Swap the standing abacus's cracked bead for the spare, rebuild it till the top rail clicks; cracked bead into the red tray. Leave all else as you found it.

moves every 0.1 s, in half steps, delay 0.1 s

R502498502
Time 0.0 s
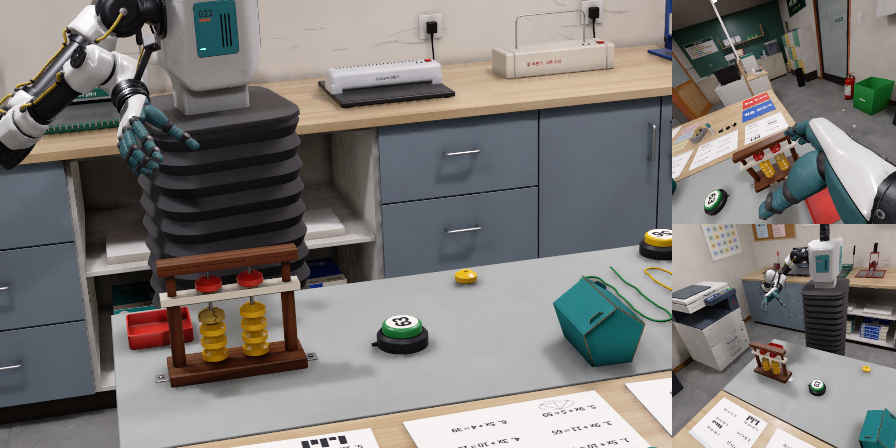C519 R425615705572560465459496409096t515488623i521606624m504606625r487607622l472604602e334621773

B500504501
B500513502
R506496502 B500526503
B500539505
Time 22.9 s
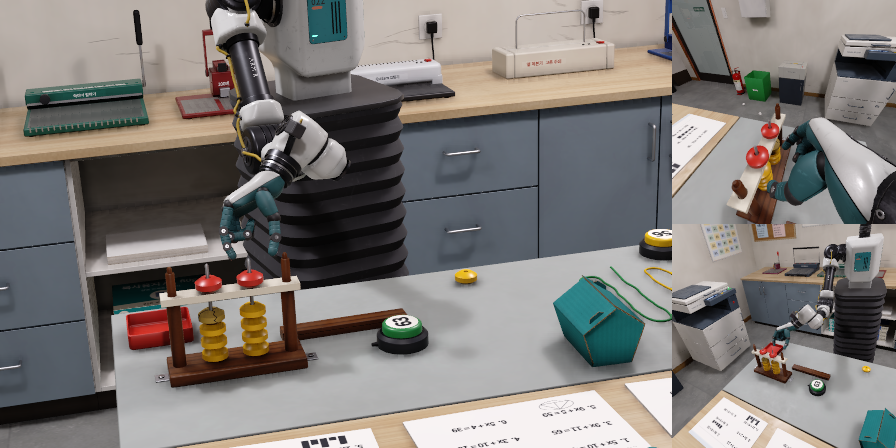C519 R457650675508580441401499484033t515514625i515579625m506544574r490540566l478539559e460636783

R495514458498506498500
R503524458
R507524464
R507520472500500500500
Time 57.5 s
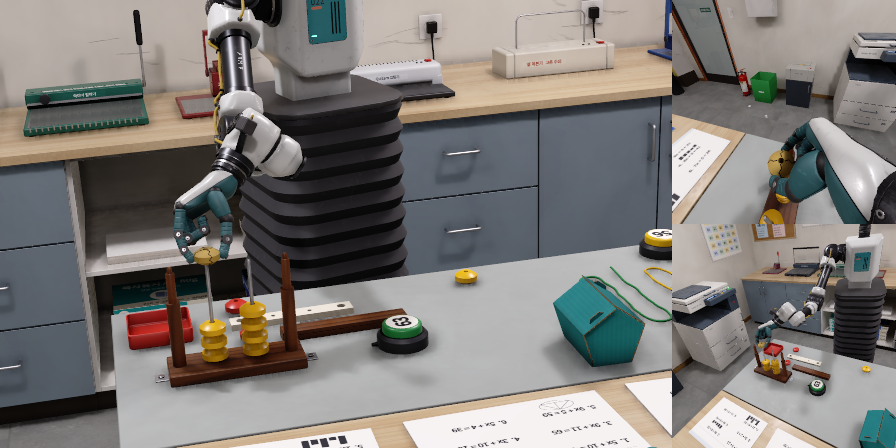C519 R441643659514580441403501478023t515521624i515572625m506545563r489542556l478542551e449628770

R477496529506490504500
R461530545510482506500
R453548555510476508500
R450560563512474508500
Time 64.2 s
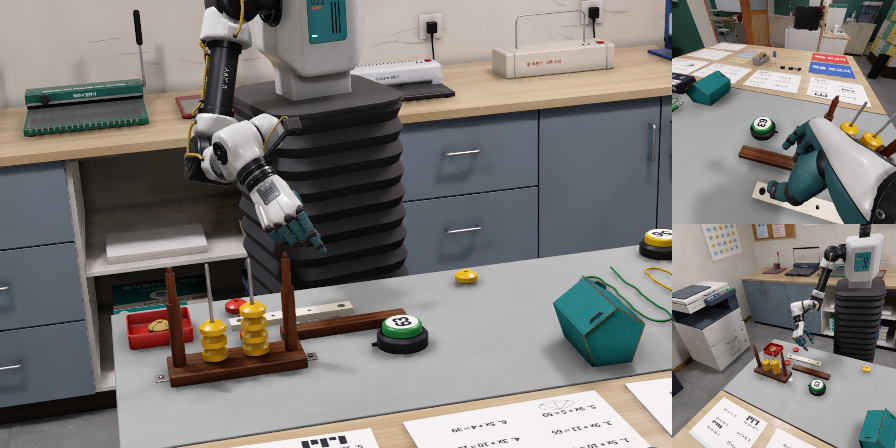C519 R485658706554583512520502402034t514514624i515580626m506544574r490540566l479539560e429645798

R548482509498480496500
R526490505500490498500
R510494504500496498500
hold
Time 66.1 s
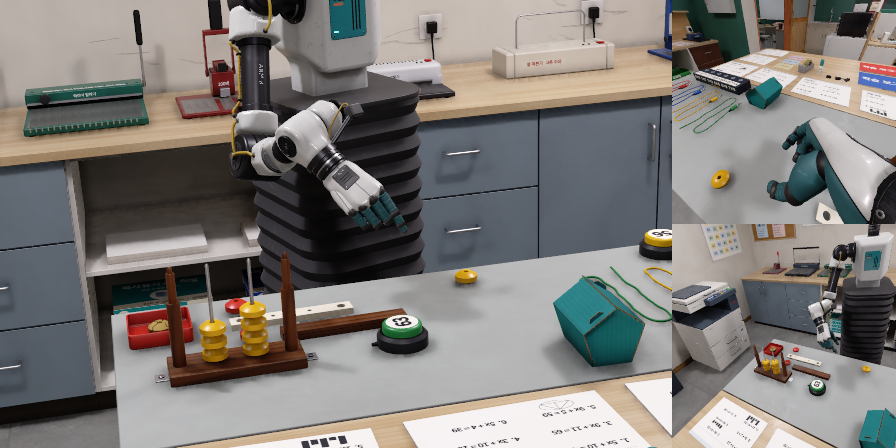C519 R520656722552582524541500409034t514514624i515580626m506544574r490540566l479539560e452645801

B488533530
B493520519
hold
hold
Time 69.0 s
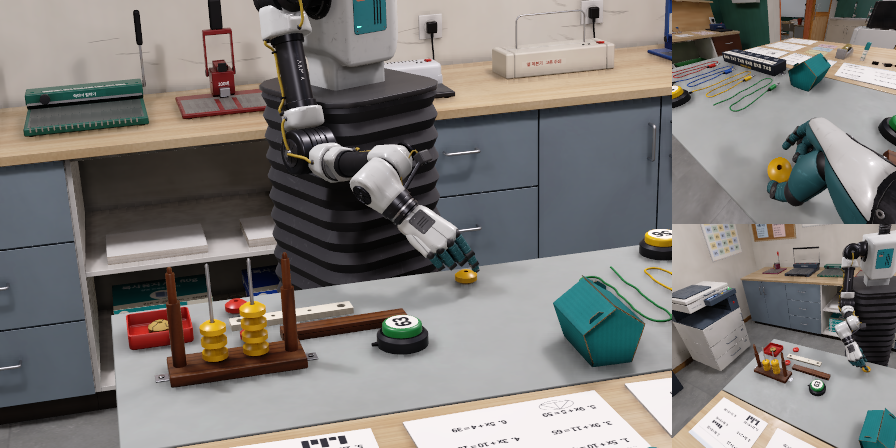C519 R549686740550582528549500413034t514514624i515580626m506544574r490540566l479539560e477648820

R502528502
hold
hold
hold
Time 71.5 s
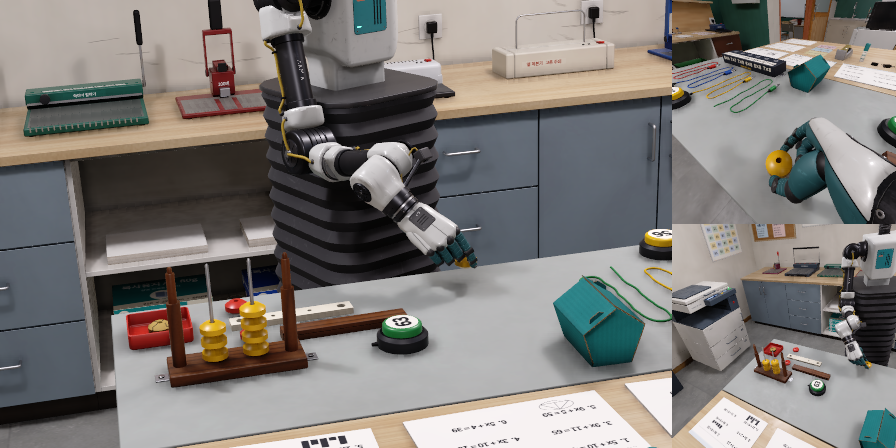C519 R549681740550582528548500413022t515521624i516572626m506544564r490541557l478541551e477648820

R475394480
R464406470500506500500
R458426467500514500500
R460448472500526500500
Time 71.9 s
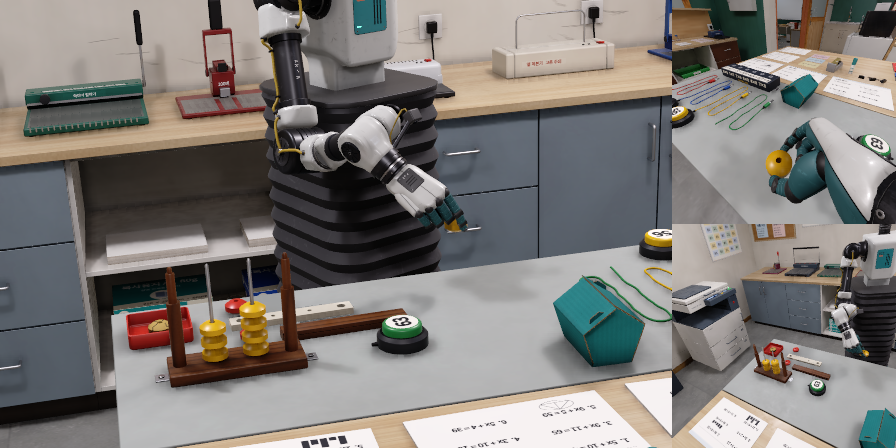C519 R543662735551582526546500411023t515521624i516572626m506545563r490542556l478542551e473646814

R467460479500534500500
R470470481500540498500
R469474479498540498500
R465474476498540500500
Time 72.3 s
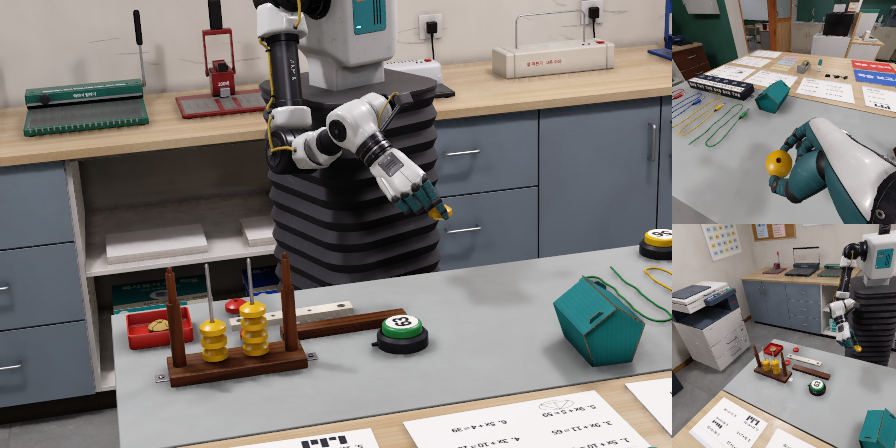C519 R536655730556581513524500403023t515521624i516572626m506545563r490542556l478542551e470646814

R463476474500542500500
R462476472500542500500
R460480472500542500500
R456478469498540500500
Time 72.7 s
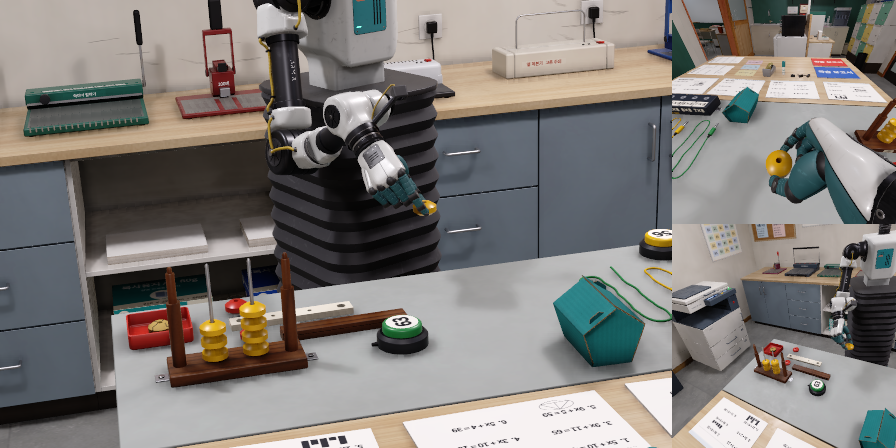C519 R528650723558581497495499400023t515521624i516572626m506545563r490542556l478542551e469647815

R455480467498540500500
R453480464498540500500
R453482464500540500500
R453482462500542500500t503516497i501484496r499501500
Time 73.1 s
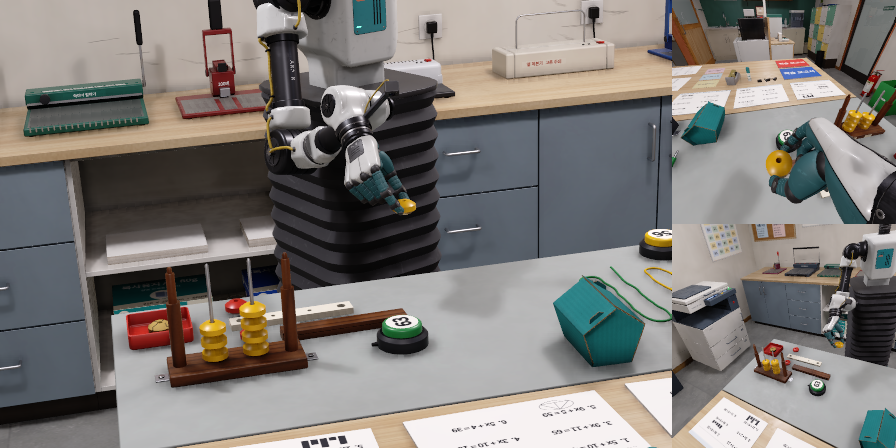C519 R518647716556581480468499405023t515521624i516572626m506545563r490542556l478542551e469647814

R453482462500542500500
R453482462500542500500
R453482462498540500500
R453482462498540500500
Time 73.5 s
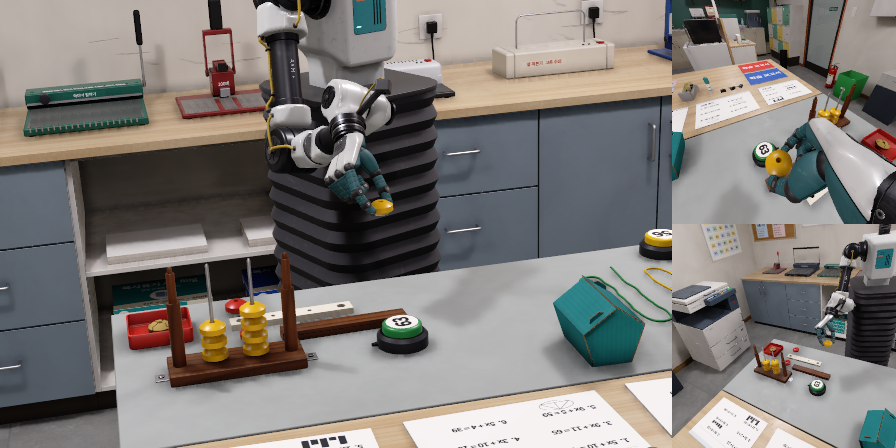C519 R508644708548580465442499418023t516520624i515572625m506545563r490543556l478542551e470645810

R455482465500540500500
R455480463500542500500t500516496
R455480463500542500500
R455482463498540500500
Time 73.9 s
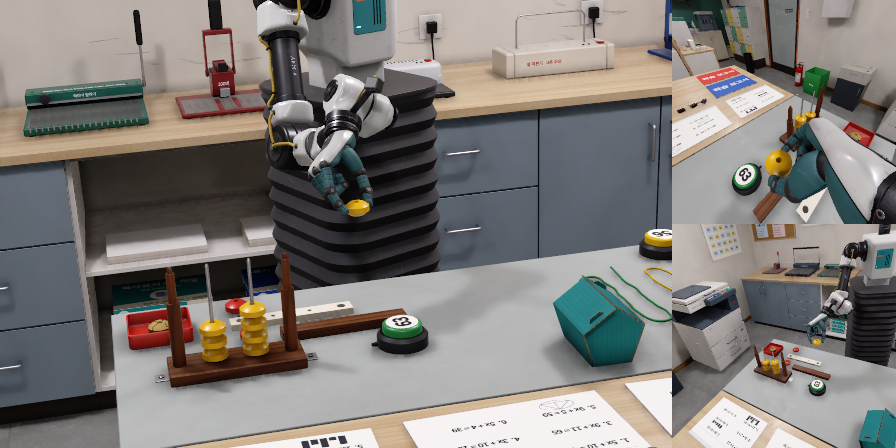C519 R498641699537580453422500438023t516521624i515572625m506545563r489543556l478542551e471642804

R458482467498536500500
R465486474500530500500
R474488482500522500500
R487492492500512500500
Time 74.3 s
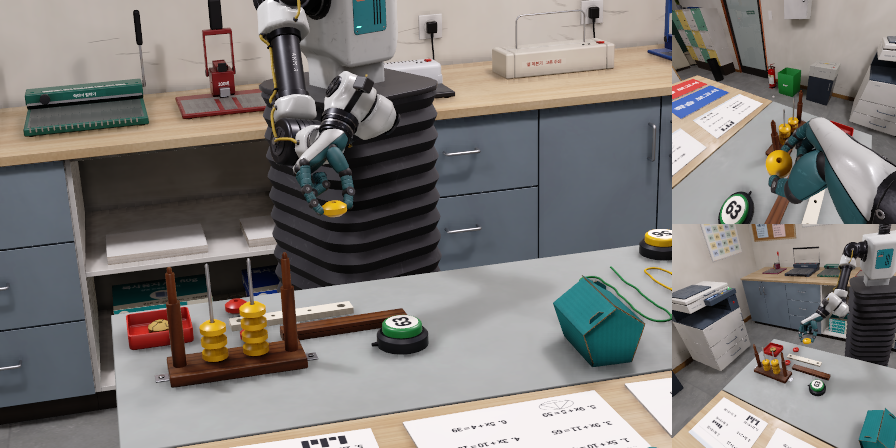C519 R490638693525580445409500458023t516521624i515572625m506545563r489543556l478542551e473637797

R496494499
hold
hold
B501496497
B506485487
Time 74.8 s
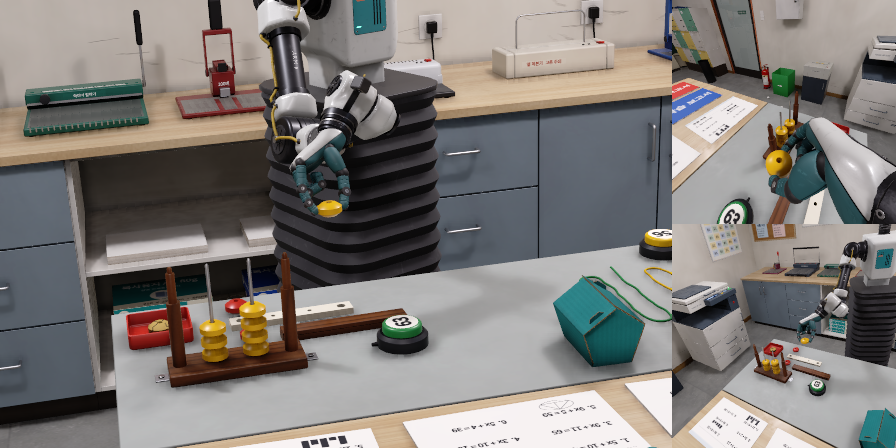C519 R488638692524580445408500461023t516521624i515572625m506545563r489543556l478542551e474636796

B511470473
B515456461
B517449456
Rt499516497 B517449456
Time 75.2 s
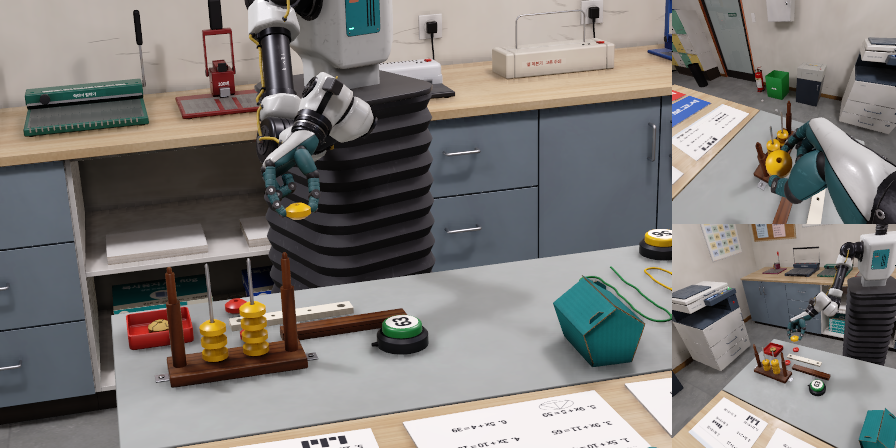C519 R471637685519580443406499467023t516520624i515572625m506545563r489543556l478542551e462636789

B515457463
B510471475
B504488489
hold
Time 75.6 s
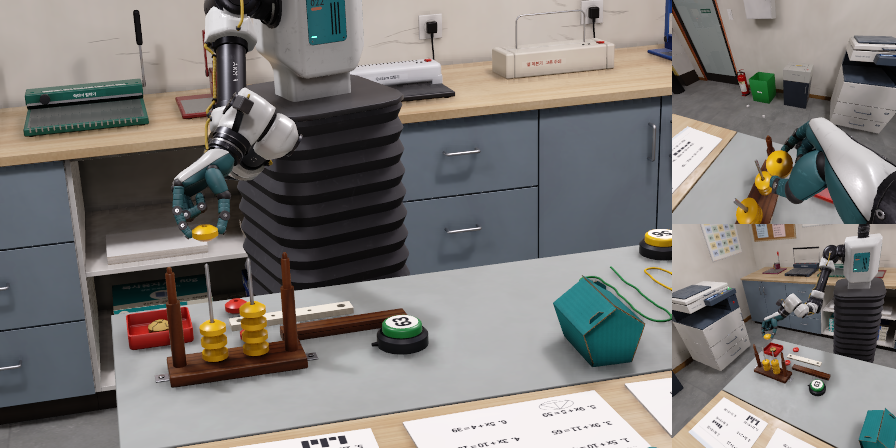C519 R437639672514580442403500477023t514520624i515572625m506545563r489543556l478542551e442636779

Rt502516497
hold
hold
hold
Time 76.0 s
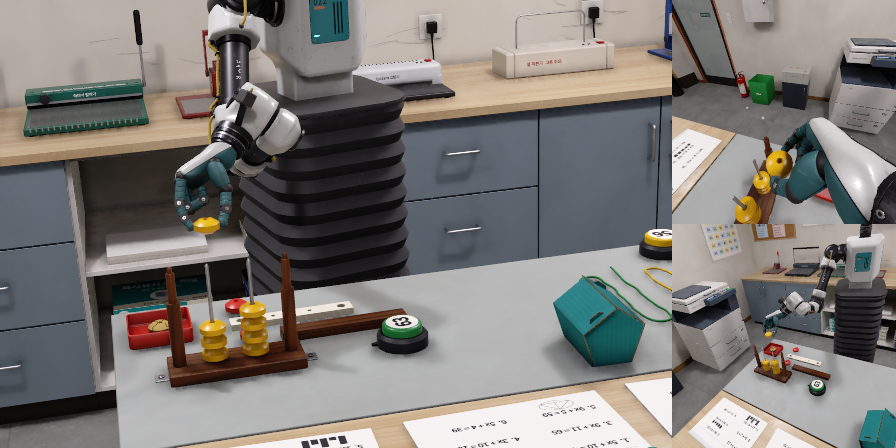C519 R440637675513580441403499477023t514520624i515572625m506545563r489543556l478542551e442636779

hold
R502494504
hold
hold
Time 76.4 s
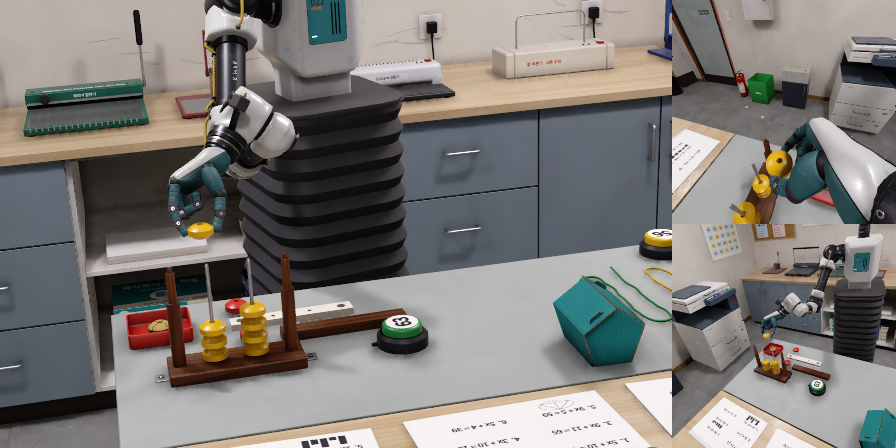C519 R437638673514580441403500477023t514520624i515572625m506545563r489543556l478542551e442636778

R502498500
R504508486
R507516472500502500500
R509522466
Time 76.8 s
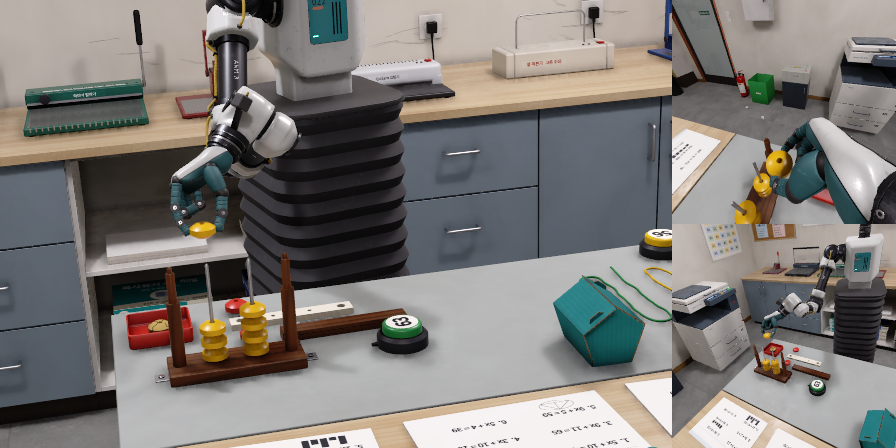C519 R438639673514580441403500477023t514520624i515572625m506545563r489543556l478542551e442636778

R511520468
R508510482t503516497
R504500496
hold
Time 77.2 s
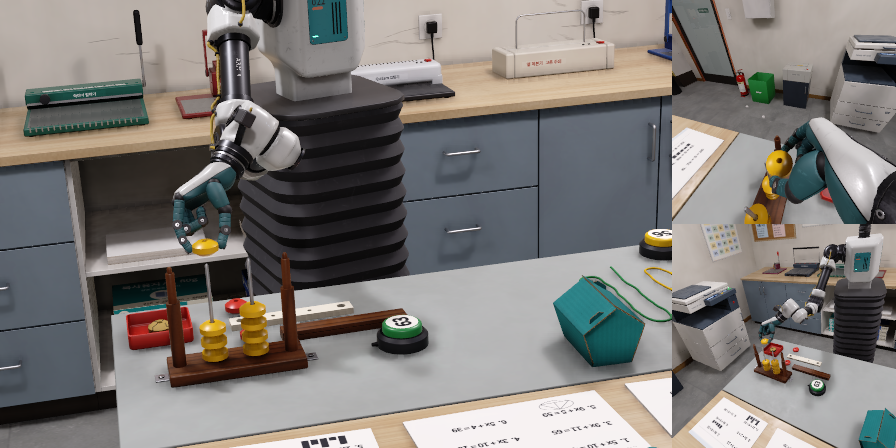C519 R440643666513580442402500478023t514520624i515572625m506545563r489543556l478542551e445633775

hold
hold
hold
R500496502500502500500
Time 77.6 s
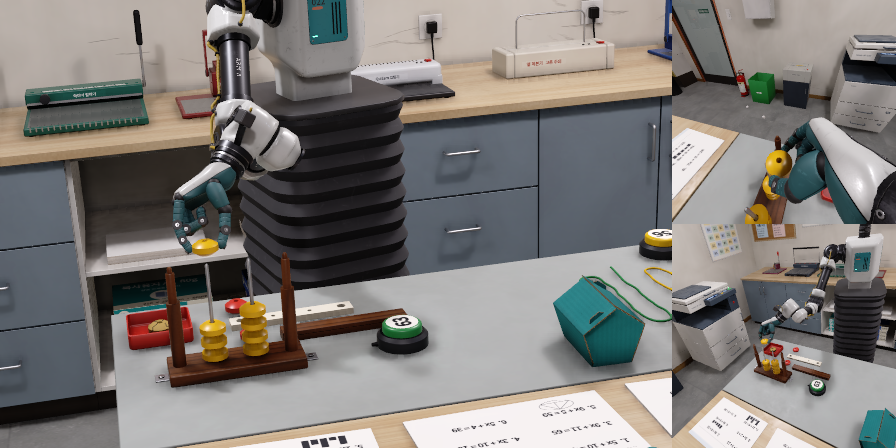C519 R439643666513580441402500478023t515520624i515572625m506545563r489543556l478542551e445633775

hold
hold
hold
R506494484500498504500
R509494468502498506500
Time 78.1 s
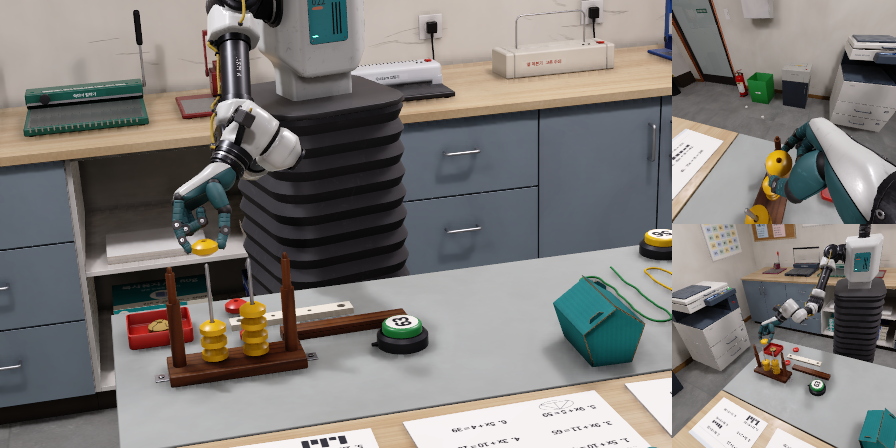C519 R439643666513580441402500479023t515520624i515572625m506545563r489543556l478542551e446633774

R509496466
R505502478502500502500
R502510492
R500518500
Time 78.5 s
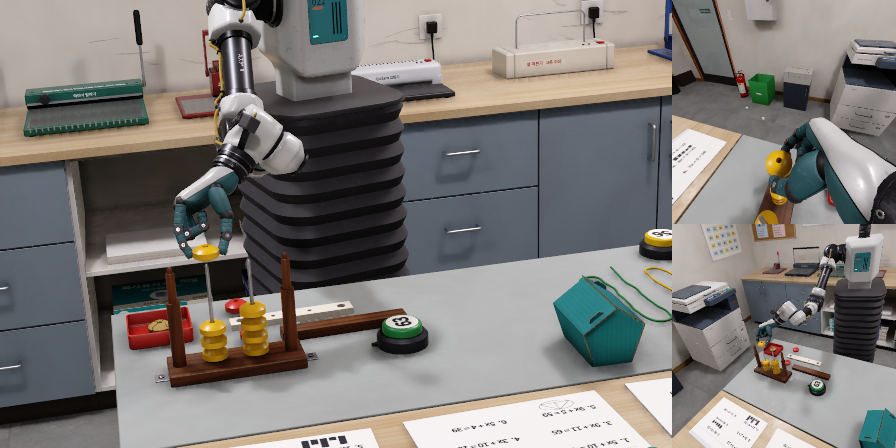C519 R440644660511581443402498478023t515520624i515571625m506545563r489543556l478542551e449629770

R500536504
R500550504t500516497
R502560502
R502566502
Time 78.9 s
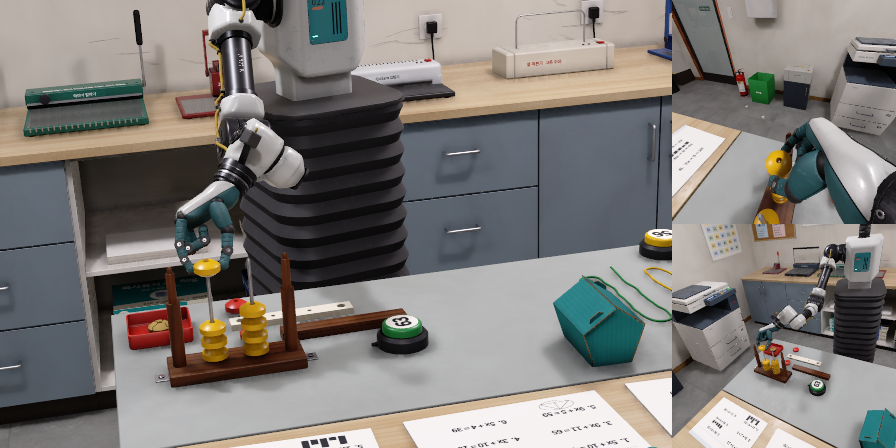C519 R440651660511581443402498478023t515520624i515572625m506545563r489543556l478542551e449630771

R502568504
R502564504
R500546504
R500530504t501512498i502488498
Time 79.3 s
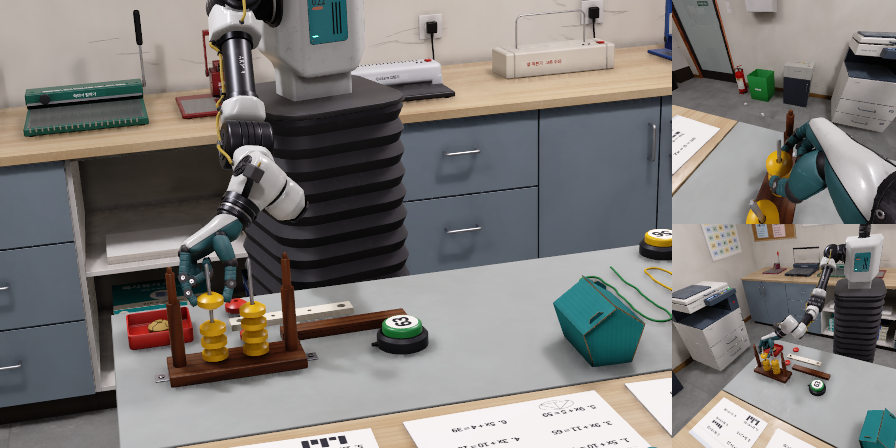C519 R440665659511581443402497478023t514520624i515572625m506545563r489543556l478542551e449631773

R500514504t500504499i500496499
R502502502t500499500i500501500
Rt500497500i500503500
Rt500495500i500505500
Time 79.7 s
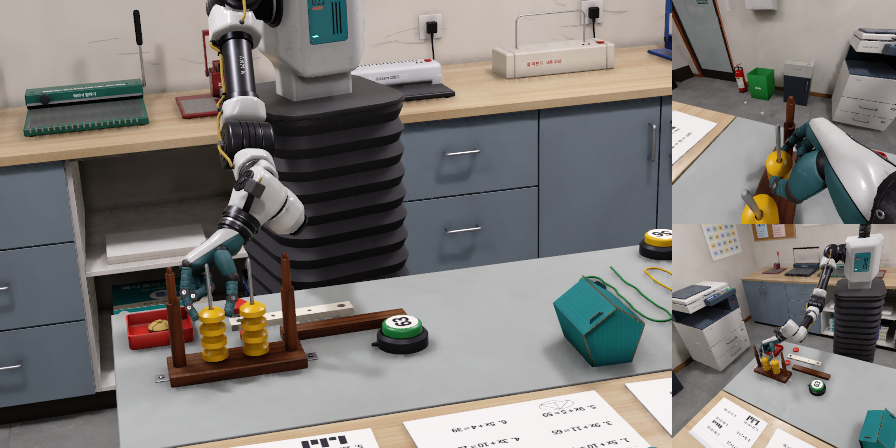C519 R440669660511581443402498478025t514519624i515573625m506545563r489543556l478542551e450631773

Rt500493500i500507500m500499505r500498503l501498504
Rt501496500i500505500m500498507r500499503l500499503
Rt501499500i500502500m500499507r500498506l501498505
Rm500500506r500500504l500499503
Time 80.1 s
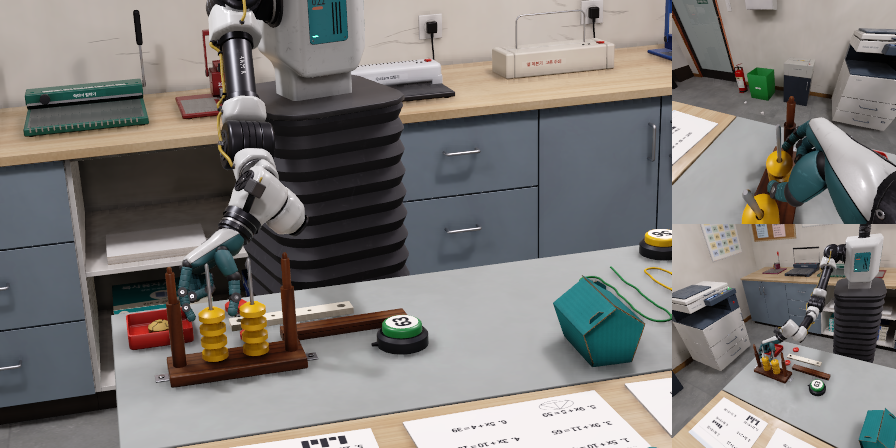C519 R441669659511581443402498478034t514513624i515580626m506543568r490542559l478540553e450631773

Rr500500504l500500503
Rr500500502l500500503
Rm500500501r500500502l501500502
Rr500500502
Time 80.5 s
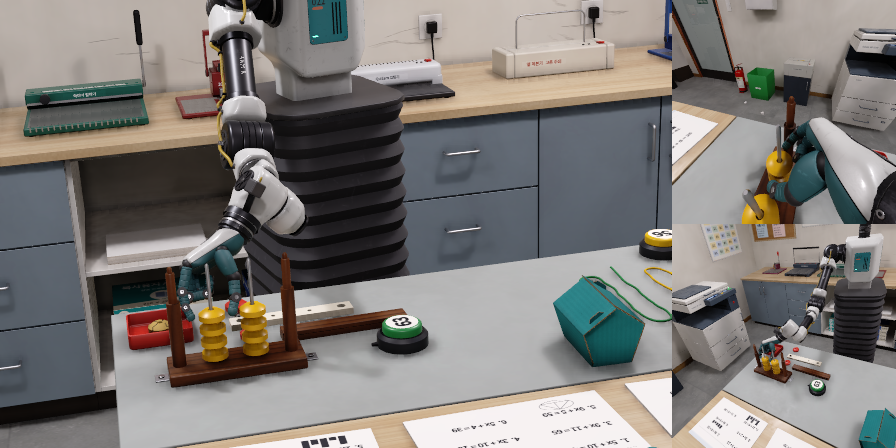C519 R441669659511581443402498478033t515514624i515580626m506543573r490541564l478540558e450631773

Rl501500501
R498490512r500499501
R495476526
R493468538
R493466540
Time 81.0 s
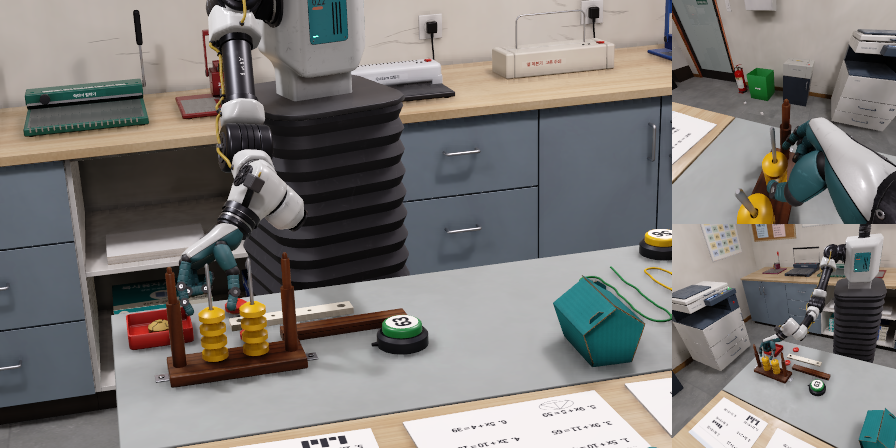C519 R440667662511581443402497478033t515514624i515580626m506543574r490540566l479539559e449633775

R495474532
R498484518
R500494506
hold
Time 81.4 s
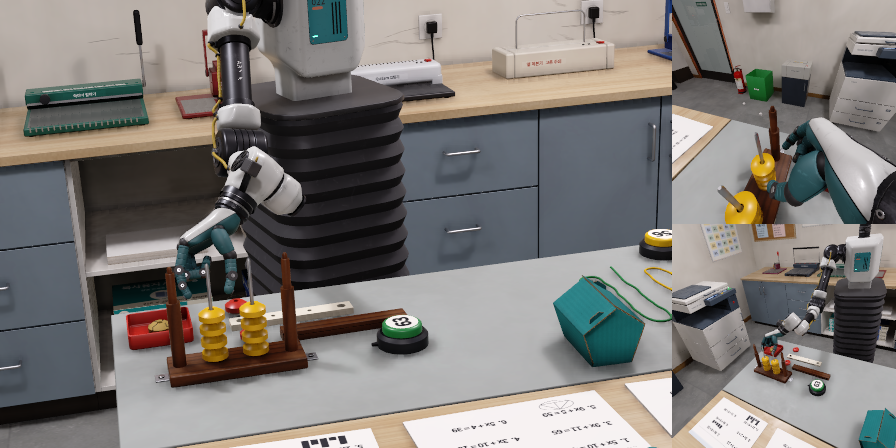C519 R439663667511581443402498478033t515514624i515580626m506543574r490540566l479539559e446637779

hold
hold
Rt500497501i501504501m500500505r500500501
Rt500490501i502512501m499502521r500498512l501498506
Rt500481501i504520500m498522542r499509538l501500526
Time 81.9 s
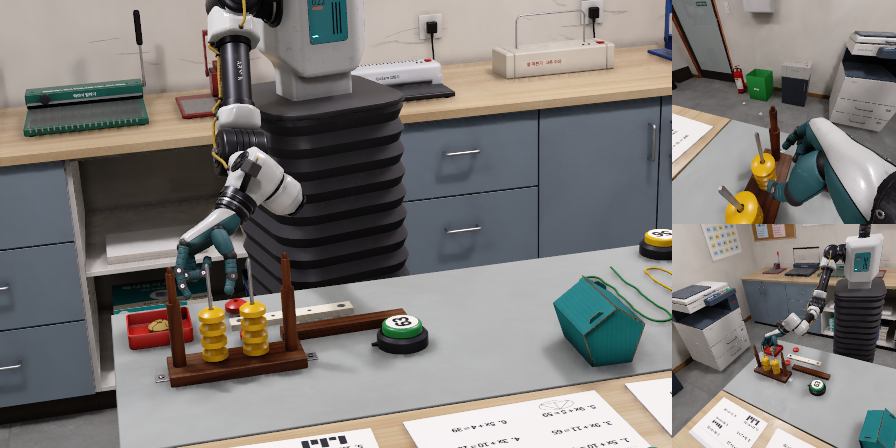C519 R439663667511581443402498478034t515513624i515581626m506543575r490540566l479539559e446637779

Rt500479498i505520498m498555543r496545553l497523545
Rt500485497m499553526r498562539l491558537
Rm500536507l493558516
Rm500517500r501526500
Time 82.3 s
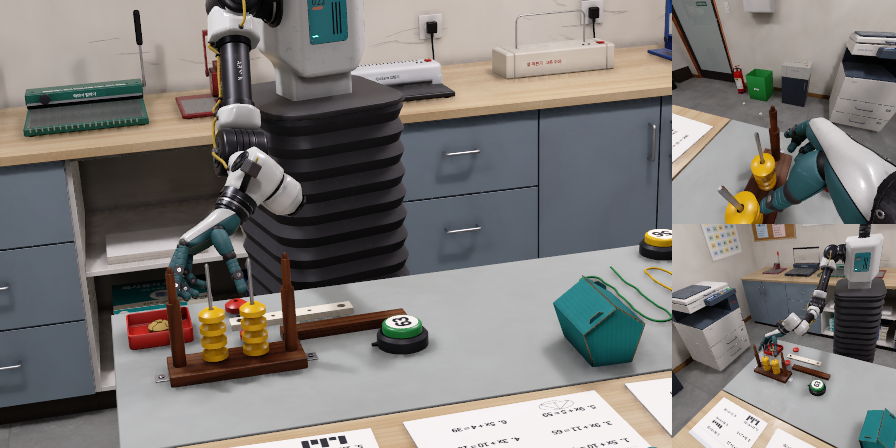C519 R439663667511581443402498478091t515491624i520603625m504590625r487579622l475564608e446637779

Rr500512498l500514495
Rr500506499l500508496
hold
R502498504500498502500t500515502i500491501m500490500r500490500l500491504
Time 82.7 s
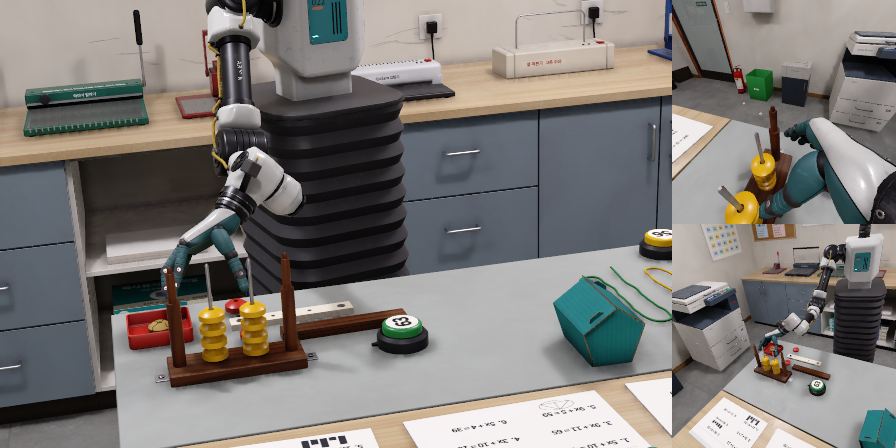C519 R439663667511581443402498478096t515488623i521604625m504606626r488606622l472602604e446637779

R506500512502490504500t500518502i500488501m500488500r500488500l500491505
R512504520504482506500t500515501m500489500r500489500l501492504
R519508528506474508500t500511500i501495498m500489500r500489500l501492503
R523510531506468512500t500512500i501494499m500488500r500488500l500489502
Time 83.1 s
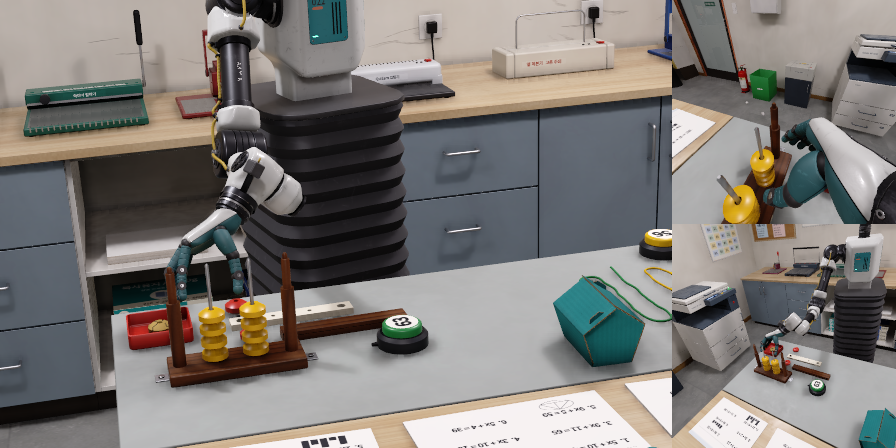C519 R440664669512582445404496472074t515504625i520592627m504595625r488595622l472595607e445638781

R523512535508464512500t500511500i500490500m500488500r500489500l500489501
R523512535508462512500t500504500i500489500m500488500r500489500l500491500
R523512535508464512500t500502500i500490500m500495500r500495500l500497500
R525514535508464512500t500502500i500495500m500496500r500496500l500498500
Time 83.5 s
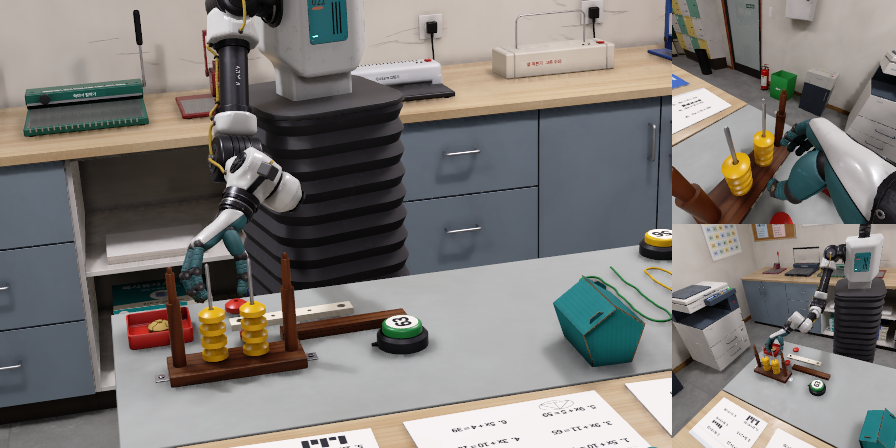C519 R445667675518587453414491450050t515516625i521581626m504580626r488580622l472581609e442642789

R527514535508464512500i500499500
R525514535508462512500t500501500i500499500
R525512535506462512500t500501500
R525512535506462512500
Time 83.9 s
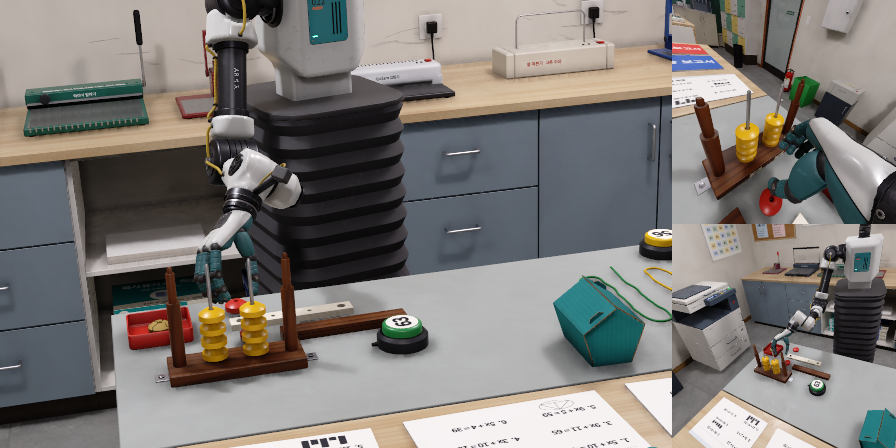C519 R450671682521591464430488429044t515517625i521577626m504576626r488577622l472579609e439645795

R527512535508464512500
R527512533508464512500
R527514533508464512500
R525514535508464512500
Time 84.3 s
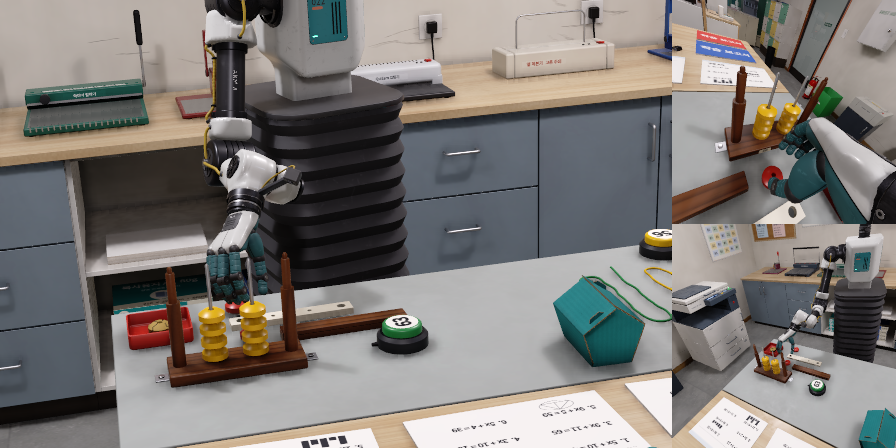C519 R455674689521594474452487413043t515518625i521576626m504576626r488576622l472579609e437647800

R525514535508462512500
R525514533508462512500
R527514533508462514500
R529512535508464514500
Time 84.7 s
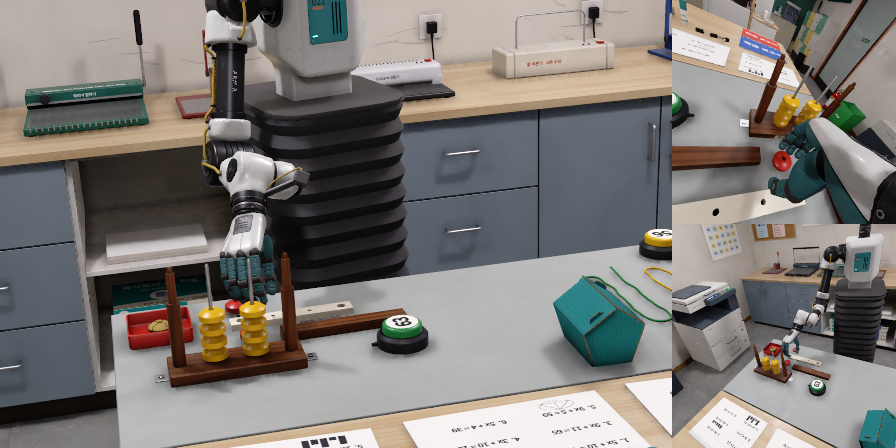C519 R460677696519597485476490403043t515518625i521576626m504576626r488576622l472579609e436648804

R529512535508464512500
R527514535508464512500
R525514533508464512500
R523512529508468510500
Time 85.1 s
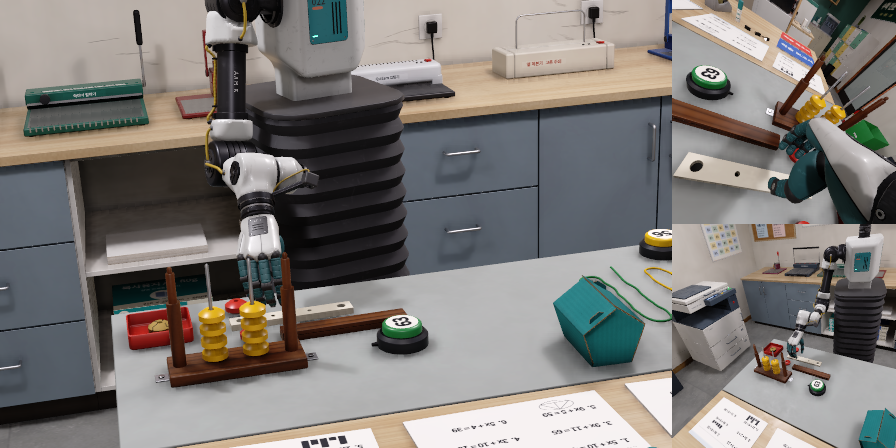C519 R465681703512599495502494400043t515518625i521576626m504576626r488576622l472579609e438649806

R519508524506476508500
R514504516504484506500
hold
hold
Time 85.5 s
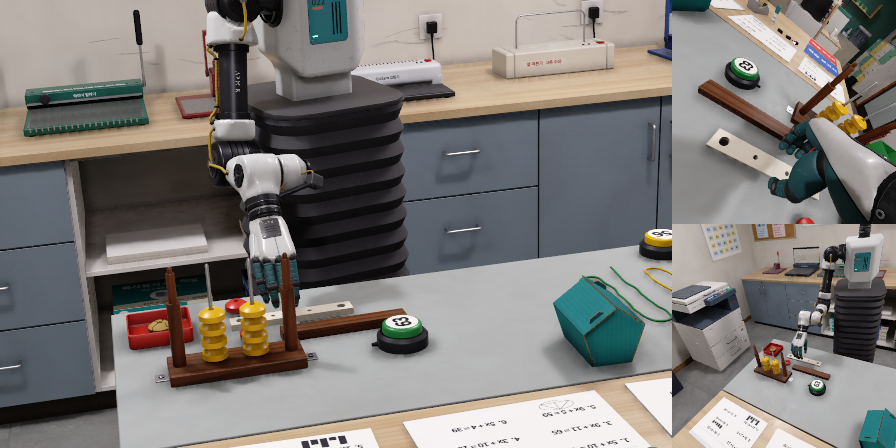C519 R469683708507600501520500402043t515518625i521576626m504576626r488576622l472579609e439649807

hold
R500498502
hold
R500512500500496500500
R500530494500494500500
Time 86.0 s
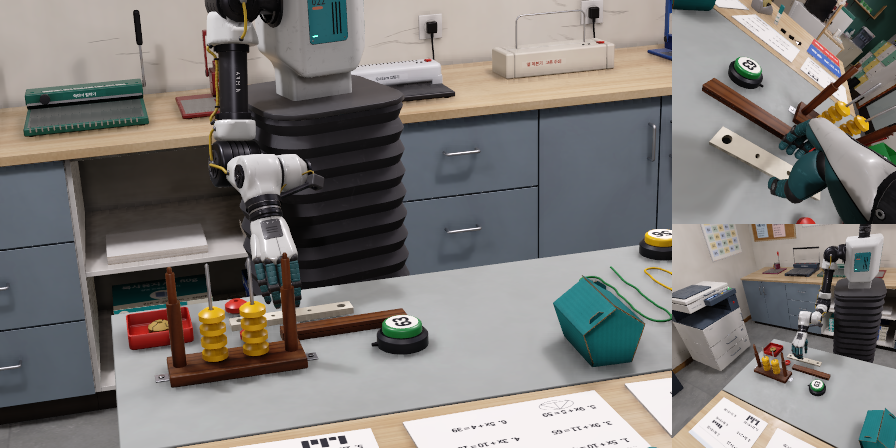C519 R469684708506600502521500402043t515518625i521576626m504576626r488576622l472579609e439649807

R500540494
R502534498
R502520502
hold
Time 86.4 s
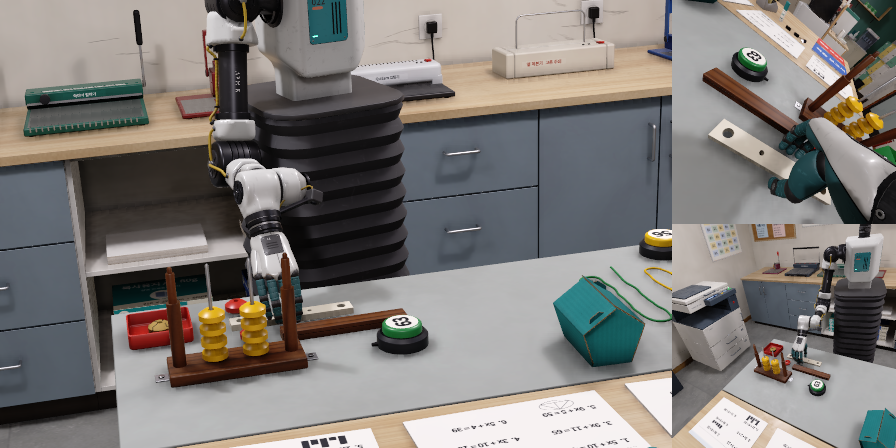C519 R469691707507600502524500403043t515518625i521576626m504576626r488576622l472579609e439649807

hold
Rt500504500i500495500m500496500r500496500l500497500
Rt500505500i500494500m500495500r500495500l500496500
Rt500505500i500494500m500495500r500495500l500496500
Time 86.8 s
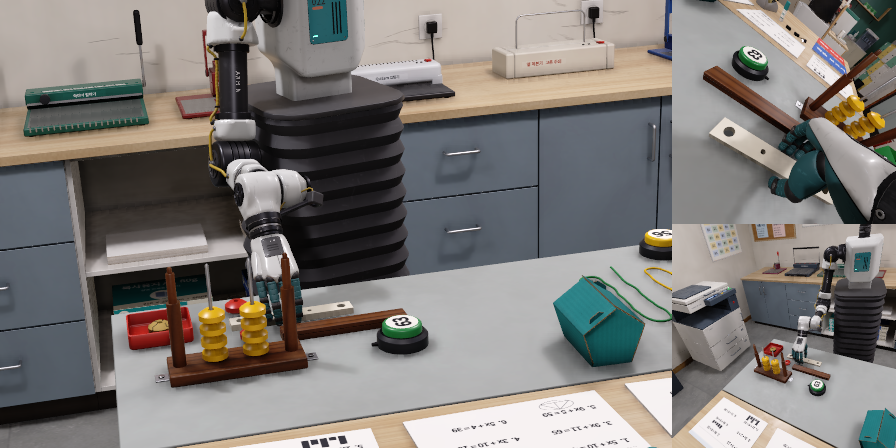C519 R469691707507600502524500403039t515520625i521573626m504574625r488574622l472577609e439649807

Rt500505500i500494500m500495500r500494500l500496500
Rt500505500i500494500m500495500r500494500l500496500
Rt500502500i500498500m500495500r500494500l500495500
Rt500500499m500495500r500499500l500495500
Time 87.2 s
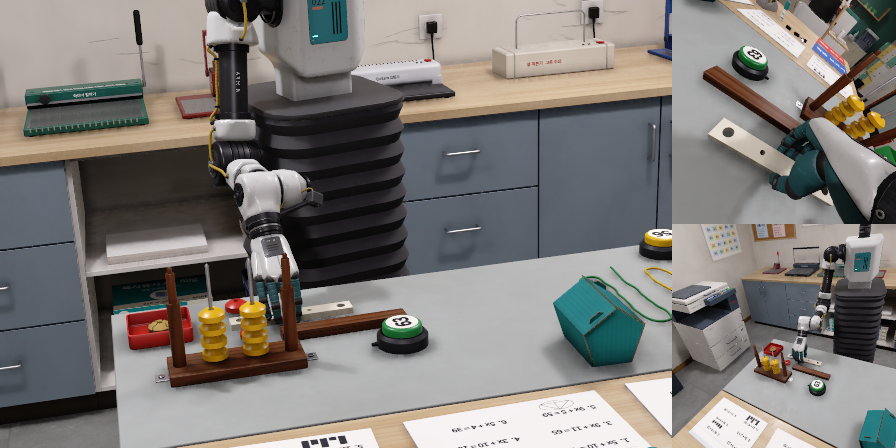C519 R469691707506600502524500403030t515523625i521567626m504568625r488568622l472572609e439649807

Rt500505499i500496499m500499500r500498499l500492500
Rt501513497i500493498m500499499r500498499
Rt501519496i499490498m500498499
Rt501521495i499489497m500497499r500498499
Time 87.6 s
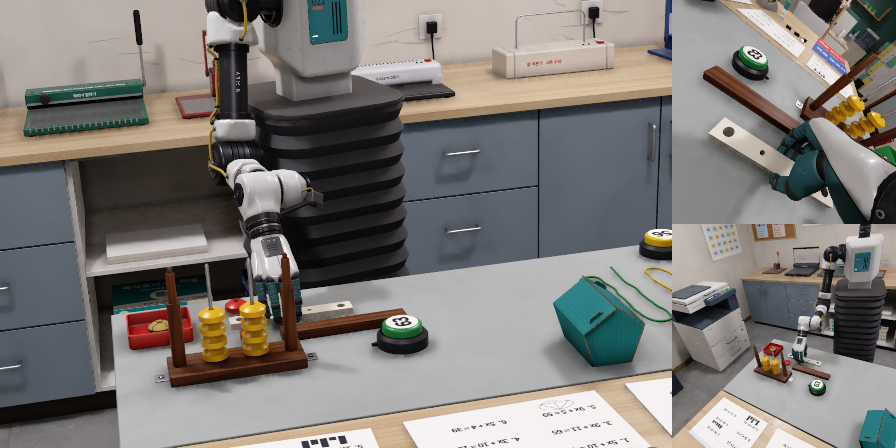C519 R469691707506600502524500403028t515524625i521566626m504567625r487566622l472563609e439649807

Rm500496499r500497499
Rt501519495
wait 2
R502476502
R500452500
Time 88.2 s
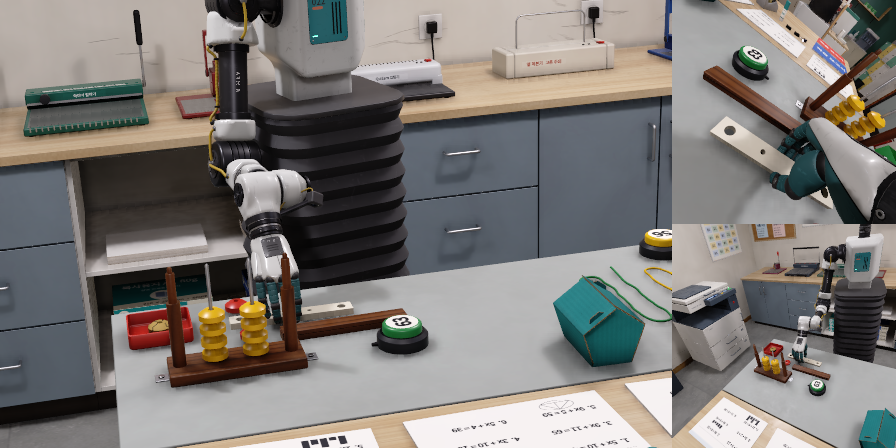C519 R469691707507600502524500403027t515525625i521567626m504567625r487566621l472563609e439649807

R498426490
R494414480
R487404462
R481400448
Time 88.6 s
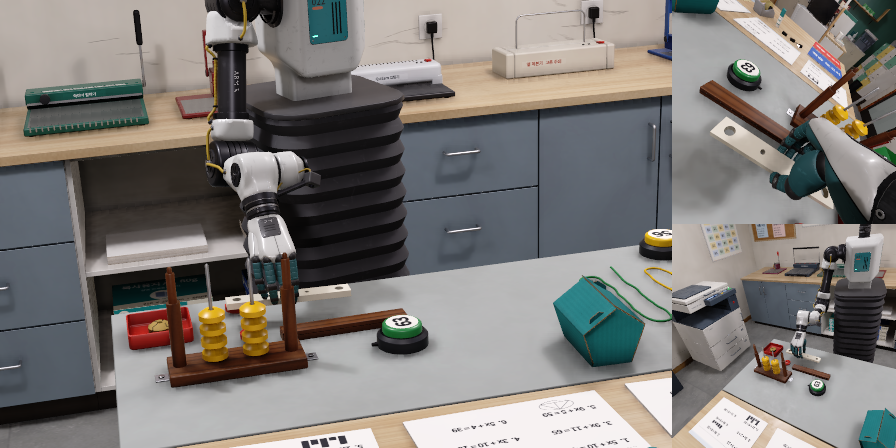C519 R468680706506600502524500403027t516525625i521567626m504567625r487566621l472563609e438648803

R479398440
R479400438
R474406433t500519495
R470414425
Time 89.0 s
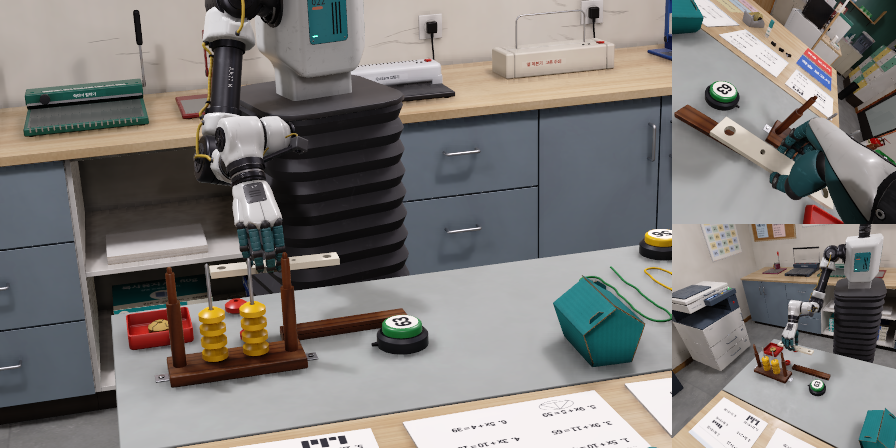C519 R463661694507600502524500403027t516525625i521567626m504567625r487566621l472563609e434642788

R468428417
R464438411
R462456407
R462468409
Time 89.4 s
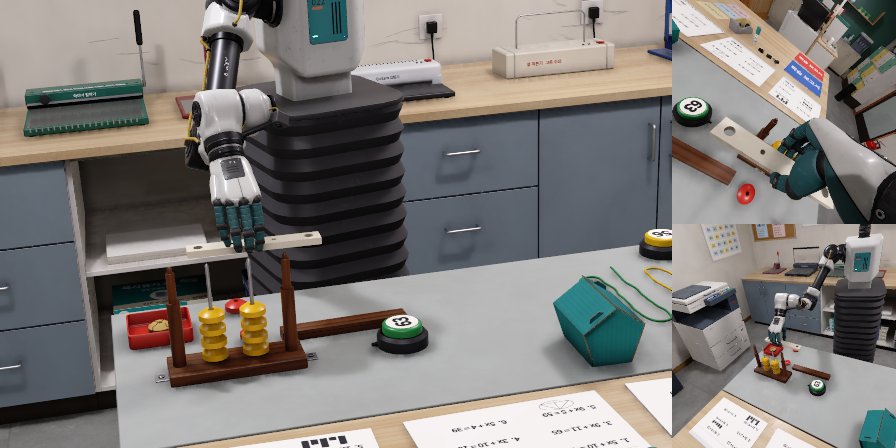C519 R456646678507600502524501403027t515525625i521567626m504567625r487566621l472563609e433630772

R468482425
R477490445
R489496472
hold
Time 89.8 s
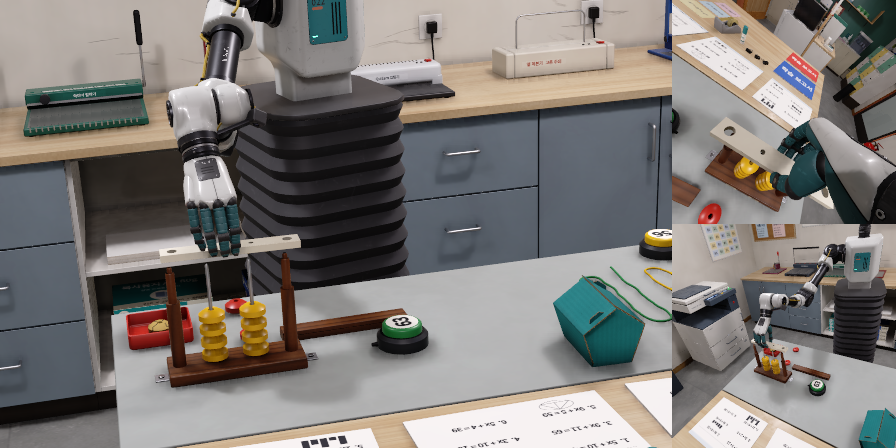C519 R449643662507600503524501403027t515525625i521567626m504567625r487566621l472563609e436617760

hold
hold
Rt499519495r501498500
R500498502498498498500
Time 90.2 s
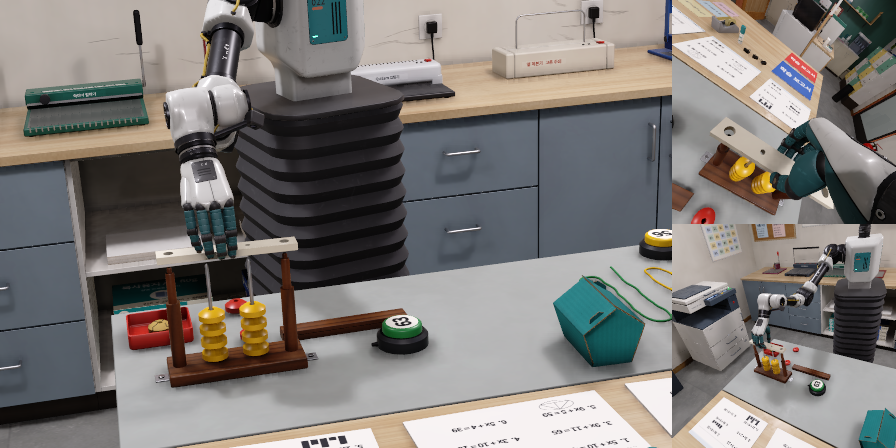C519 R449642660507600502524500403027t515525625i521567626m504567625r487566621l472563609e436616760

R500500500
R500502498498498498500
R502504500498498498500
R502508502
